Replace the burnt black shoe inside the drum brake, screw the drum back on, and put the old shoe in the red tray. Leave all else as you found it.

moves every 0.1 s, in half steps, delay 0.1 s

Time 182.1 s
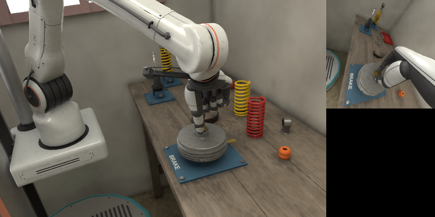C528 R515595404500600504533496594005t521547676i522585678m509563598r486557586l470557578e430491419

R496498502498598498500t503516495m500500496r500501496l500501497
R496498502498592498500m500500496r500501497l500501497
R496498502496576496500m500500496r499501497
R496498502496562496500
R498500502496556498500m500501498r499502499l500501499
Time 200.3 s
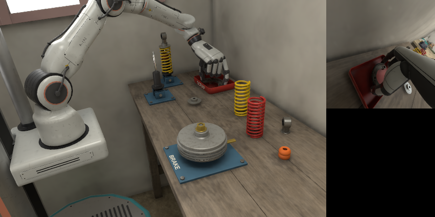C528 R547617534500600500573500432067t521508677i521627678m509564589r486560579l469560572e449516487

Rt500498500i500501500
R498498498t500498500i500501500
Rt500498500i500502500
Rt500493500i500506500m500498506r500500504l501498504
Rt500494500m500499508r500498505l500498504
Rt500497500i500502500m500500508r501496506l501497508
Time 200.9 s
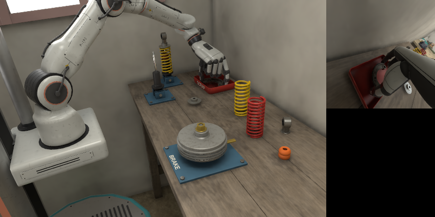C528 R547618534500600500573500431076t521500677i521633678m509562593r486560582l469558574e449516487

R500486498m500500509r500498508l500499505
R500470498m500499507l500501504
R498452496m500499505r500501505l501500502
R494442494m500500503r500500503l501500502
R482428488r500500503
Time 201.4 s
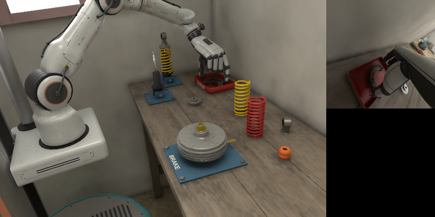C528 R547611534500600500573500431077t521499677i521634678m509562604r486557592l469557582e448514486

R464422478l500499502
R450416468
R444412462
R444416462l501499501
R450426466
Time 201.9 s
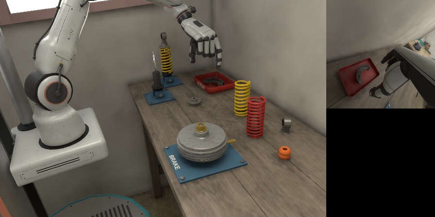C528 R536588527501600500573500432078t521499677i521634678m509562605r486557594l469556584e437501477

R462444474
R474462482
R486480488
hold
hold
